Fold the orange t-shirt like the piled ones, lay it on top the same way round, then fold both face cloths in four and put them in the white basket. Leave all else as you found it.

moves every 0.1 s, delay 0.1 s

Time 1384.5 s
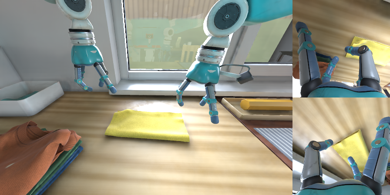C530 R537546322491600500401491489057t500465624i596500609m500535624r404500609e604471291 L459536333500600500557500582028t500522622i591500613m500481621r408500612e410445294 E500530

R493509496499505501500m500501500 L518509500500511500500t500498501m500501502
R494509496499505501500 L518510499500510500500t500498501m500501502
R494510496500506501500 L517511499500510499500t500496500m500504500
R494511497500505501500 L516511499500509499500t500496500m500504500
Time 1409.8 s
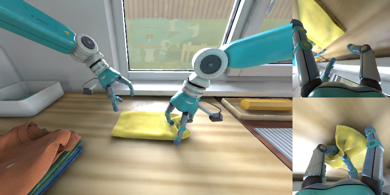C530 R524565320474596503404474509004t500485621i575500622m500503618r424500622e600488291 L480552344558582498419557510044t500528623i596500608m500472624r404500608e409472298 E500530

L500498499
R500498499 L499497498501501501500
L496495499502503502500
R500496499 L494492498503505503500
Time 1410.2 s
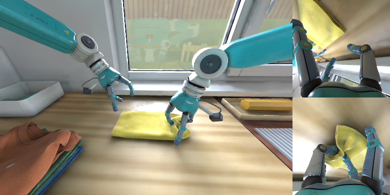C530 R524565320474596503404474509004t500485621i575500622m500503618r424500622e600488290 L480551344557582498418557511044t500528623i596500608m500472624r404500608e409472298 E500530

R500495499 L493491497504507503500
R500493499500500499500 L491489497505509504500
R501493499 L489488497505510505500
R500492500 L489488497505510505500
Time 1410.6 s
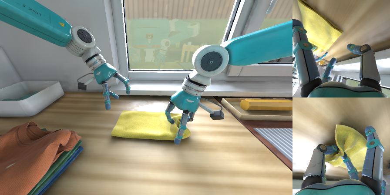C530 R524563320475597503404474509004t500485621i575500622m500503618r424500622e600487291 L476548343552585497417551524044t500528623i596500608m500472624r404500608e408468297 E500530

R500492500 L489488496506510504500
R500492499500500499500 L490489496506510504500
R500492499 L489489496506510505500
R500492499 L489490496505510505500
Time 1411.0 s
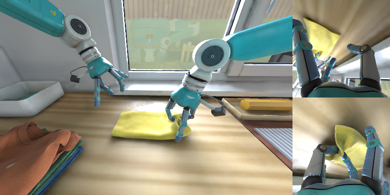C530 R524561320475597503404475510004t500485621i575500622m500503618r424500622e600485291 L471544342546589498419543541044t500528623i596500608m500472624r404500608e405462296 E500530

R500492499 L489490496505510505500
R500492500500500499500 L489491496505511505500
R499492500500500498500 L489491496505512504500
R498492499500500498500 L489492495505513504500
